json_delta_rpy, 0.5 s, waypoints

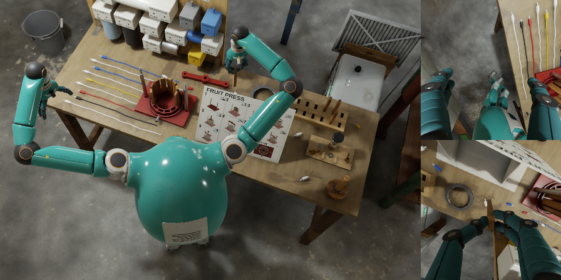R 449 -311 296, -1 0 -100, 1 100 0, 6, tips 0 -11 145, 12 11 147, -12 12 147. L 361 469 315, 1 0 -100, 64 -77 1, 126, tips 0 75 145, 12 -74 147, -12 -74 147. Base. Camera -593 0 1771, 43 -9 -90, -15 -99 3

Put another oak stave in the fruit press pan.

{"right": {"position": {"x": 26.5, "y": 167.3, "z": 30.7}, "rotation": {"roll": -0.1, "pitch": -0.2, "yaw": 11.9}, "grip": 0.00, "thumb": {"thumb_x": 0.0, "thumb_y": 26.6, "thumb_z": -16.0}, "index": {"index_x": 0.0, "index_y": -22.7, "index_z": -11.4}, "middle": {"middle_x": 0.0, "middle_y": -22.8, "middle_z": -11.0}}, "left": {"position": {"x": 0.0, "y": 0.0, "z": -0.1}, "rotation": {"roll": -0.1, "pitch": 0.0, "yaw": 0.0}}}
